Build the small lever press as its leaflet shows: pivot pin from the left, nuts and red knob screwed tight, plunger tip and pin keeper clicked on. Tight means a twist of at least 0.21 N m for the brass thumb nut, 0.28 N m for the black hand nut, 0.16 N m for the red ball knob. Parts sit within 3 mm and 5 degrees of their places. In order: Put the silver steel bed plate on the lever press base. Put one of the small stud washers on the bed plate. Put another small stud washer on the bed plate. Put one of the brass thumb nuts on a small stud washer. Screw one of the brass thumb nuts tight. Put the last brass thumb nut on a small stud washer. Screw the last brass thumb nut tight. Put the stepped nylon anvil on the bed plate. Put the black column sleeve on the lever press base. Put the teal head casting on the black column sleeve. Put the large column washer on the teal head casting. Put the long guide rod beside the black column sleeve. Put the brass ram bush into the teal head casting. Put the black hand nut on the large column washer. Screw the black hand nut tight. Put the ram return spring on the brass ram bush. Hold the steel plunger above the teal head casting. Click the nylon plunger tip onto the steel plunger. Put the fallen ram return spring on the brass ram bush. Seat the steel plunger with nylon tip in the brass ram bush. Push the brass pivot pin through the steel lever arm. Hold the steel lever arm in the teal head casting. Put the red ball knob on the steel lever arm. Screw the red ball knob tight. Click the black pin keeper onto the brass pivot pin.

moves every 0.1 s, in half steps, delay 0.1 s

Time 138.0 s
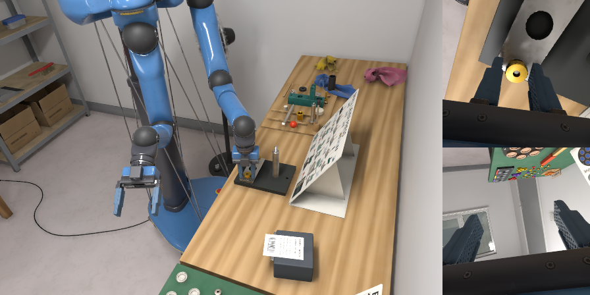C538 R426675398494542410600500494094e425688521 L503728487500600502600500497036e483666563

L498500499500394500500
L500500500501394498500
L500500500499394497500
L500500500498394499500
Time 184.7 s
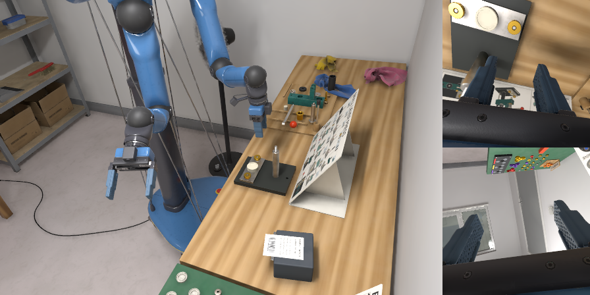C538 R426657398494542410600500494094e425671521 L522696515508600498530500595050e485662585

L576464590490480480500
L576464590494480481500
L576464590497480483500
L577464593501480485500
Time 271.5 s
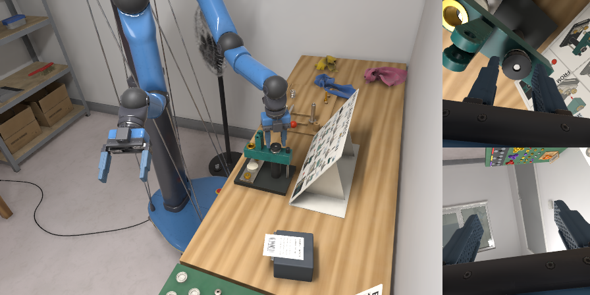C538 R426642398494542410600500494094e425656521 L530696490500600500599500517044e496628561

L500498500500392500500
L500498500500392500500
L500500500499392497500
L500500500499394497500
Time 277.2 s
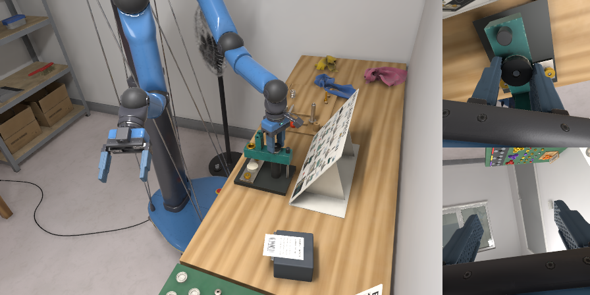C538 R426642398494542410600500494094e425656521 L531700490500600499423499437039e496628561

L500500500500500500510
L500500500500500500506
hold
hold
hold
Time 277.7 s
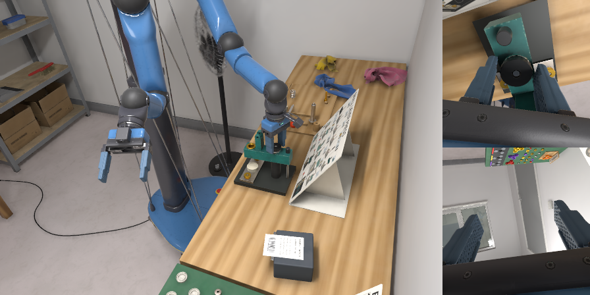C538 R426642398494542410600500494094e425656521 L531700490500600499423499437049e496628561

L500498500
L500496500
L500484500
L500474500500492500500
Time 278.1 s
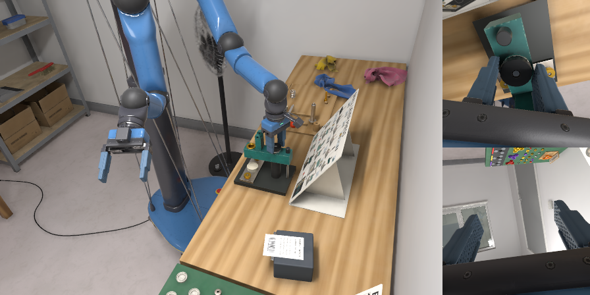C538 R426642398494542410600500494094e425656521 L531700490500600499423499437045e496628561

L498480499501454498500
L497492501501414498500
L500498500500396500500
L500500500500392500500
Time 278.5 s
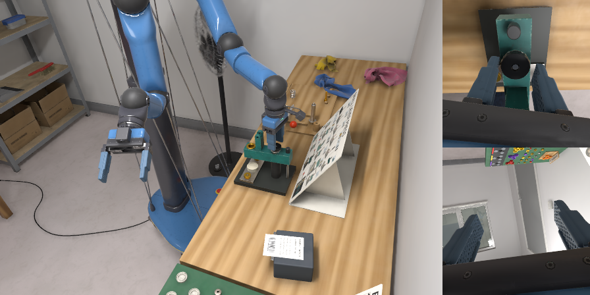C538 R426642398494542410600500494094e425656521 L530696490501600500449500414045e496629561

L500500500500392500500
L500500500500392500500
L500498500501392498500
L500498500499392497500
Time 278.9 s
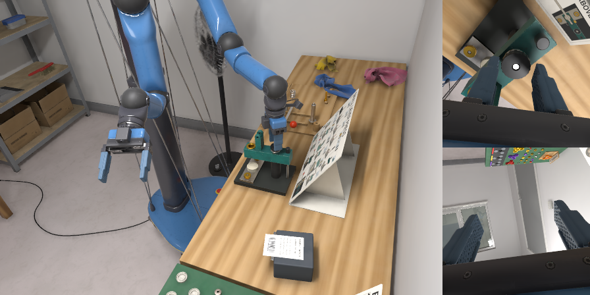C538 R426642398494542410600500494094e425656521 L530696489500600500529500404045e496628561

L500500500498392499500
L500500500500392500500
L502500501500392500500
L500500500498394499500
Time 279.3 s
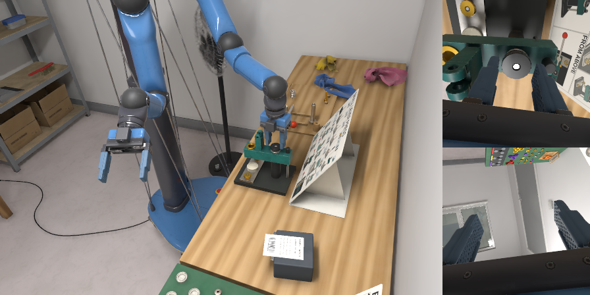C538 R426642398494542410600500494094e425656521 L530696489501600501590500457045e496628561

L500498500499394497500
L500498500500392500500
L500500500500392500500
L502500501500392500500
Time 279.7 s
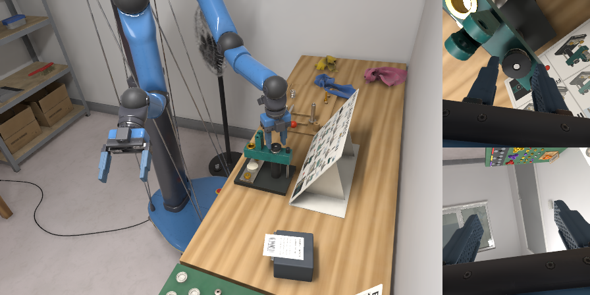C538 R426642398494542410600500494094e425656521 L531696489500600501593499537045e496628561

L500498500498392499500
L499498502498392499500
L499500502500392500500
L500500500500394500500
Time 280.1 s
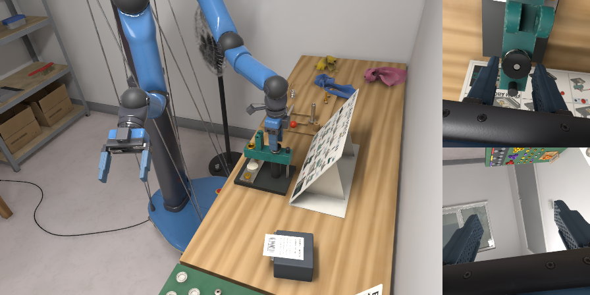C538 R426642398494542410600500494094e425656521 L531696489500600501536499593045e496628561

L500500500499394497500
L499500502499392497500
L499498502500392500500
L500498500500392500500
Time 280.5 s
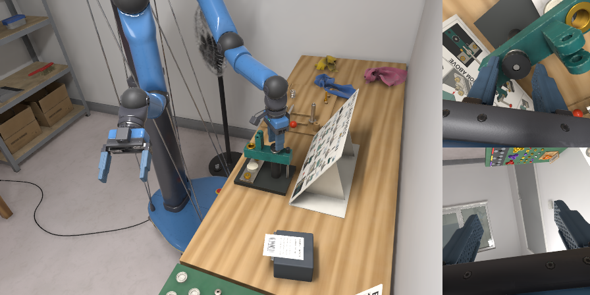C538 R426642398494542410600500494094e425656521 L531696490500600501456499590045e496628561

L500500500498392499500
L498500499498394499500
L497500501500392500500
L499502502500400500500
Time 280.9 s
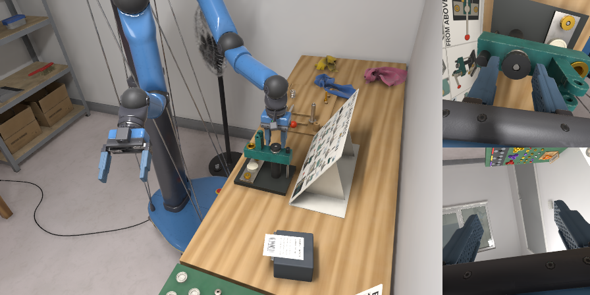C538 R426642398494542410600500494094e425656521 L531696490499600500404500528045e496628561

L499516502500438500500
L500526500
L500518500
hold
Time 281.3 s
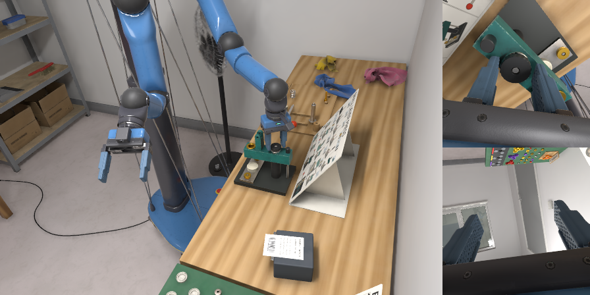C538 R426642398494542410600500494094e425656521 L530699490499600500402499480045e496628561

hold
hold
L500500500501500498460
L500500500501500498460
L500498500500500500460
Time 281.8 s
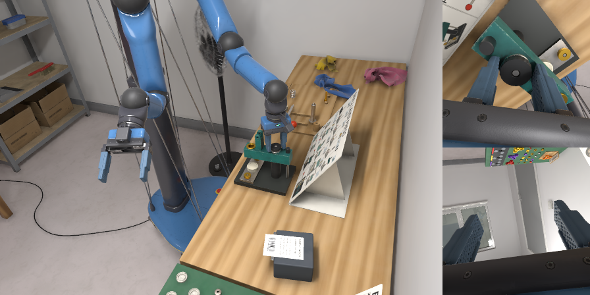C538 R426642398494542410600500494094e425656521 L530700490500600500402500481045e496627561

hold
L500500500500500500460
L497500501500500500490
L497500501500524500490
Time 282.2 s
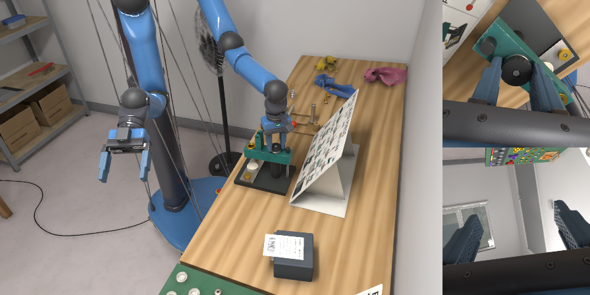C538 R426642398494542410600500494094e425656521 L531700490500600500402500481039e496627561

L497500501500568500490
L497500501500598500500
L499500502500608500500
L499500502502608501500
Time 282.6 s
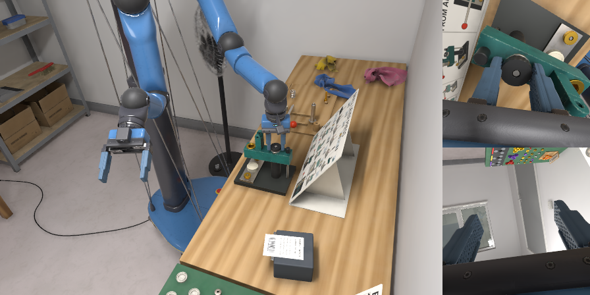C538 R426642398494542410600500494094e425656521 L531700490500600500403500524039e496628561

L499500502502608501500
L499500502502608501500
L499500502502608501500
L499500502502608501500
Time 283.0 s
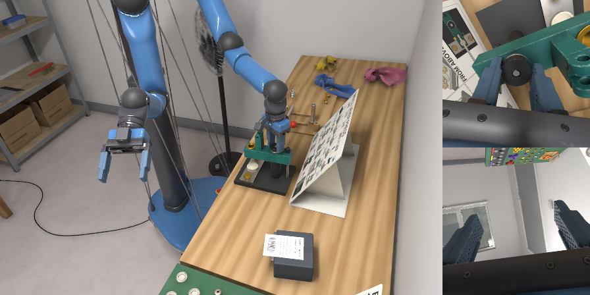C538 R426642398494542410600500494094e425656521 L531700490501600500453500588039e496628561

L499500502503608499500
L500500500503608499500
L500500500503608499500
L500500500503608499500
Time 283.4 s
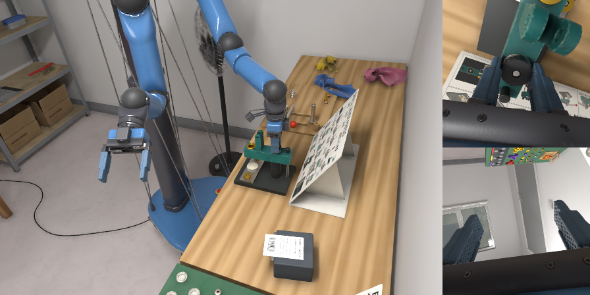C538 R426642398494542410600500494094e425656521 L531700490501600499533501594039e496628561

L500500500503608499500
L500500500504608497500
L500500500504608497500
L500500500504608497500
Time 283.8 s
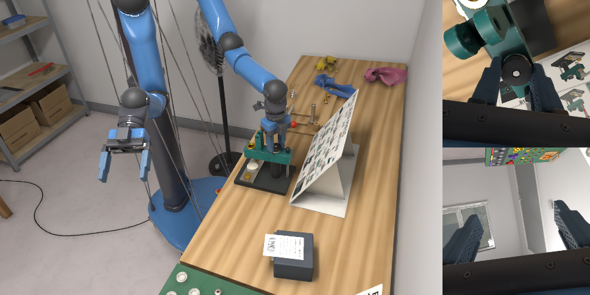C538 R426642398494542410600500494094e425656521 L531700490500600499592500540039e496628561

L500500500502608496500
L500500500501608498500
L501500498501608498500
L501500498501606498500
